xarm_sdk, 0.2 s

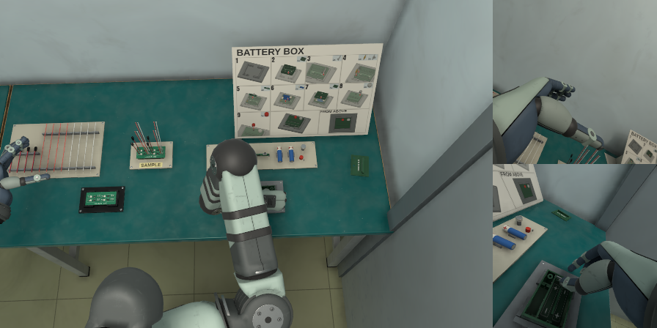R 385 -376 50, 36 -22 -91, -43 -90 5, 6, tips 12 26 105, 13 53 106, 5 36 62, -8 34 55. L 525 149 388, 29 -95 -9, -95 -28 -13, 81, tips 13 10 103, 18 -89 104, 3 -89 105, -11 -90 102. Base. Camera -4 -146 1279, 38 -14 -92, -33 -94 0
right.set_servo_cartesian([384.5, -375.7, 49.5, 177.2, -24.8, -24.0])
right.set_gripper_position(64)
right.move_thumb(12.3, 25.9, 105.1)
right.move_index(13.0, 52.9, 105.9)
right.move_middle(5.5, 36.2, 62.0)
right.move_ring(-8.3, 33.9, 55.4)
left.set_servo_cartesian([525.3, 148.5, 387.6, -124.2, -80.7, -128.9])
left.set_gripper_position(850)
left.move_thumb(12.6, 10.3, 103.3)
left.move_index(17.8, -89.0, 104.3)
left.move_middle(3.3, -89.5, 105.3)
left.move_ring(-10.6, -90.1, 102.1)
base.move(0.0, 0.0, 0.0)

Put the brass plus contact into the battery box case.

right.set_servo_cartesian([390.0, -373.9, 57.1, 177.1, -23.8, -17.5])
right.set_gripper_position(60)
right.move_thumb(12.3, 26.0, 105.0)
right.move_middle(5.4, 35.3, 61.5)
right.move_ring(-8.3, 34.1, 55.1)
left.set_servo_cartesian([525.5, 148.6, 387.6, -124.0, -80.6, -129.1])
base.move(0.1, -0.1, 0.0)
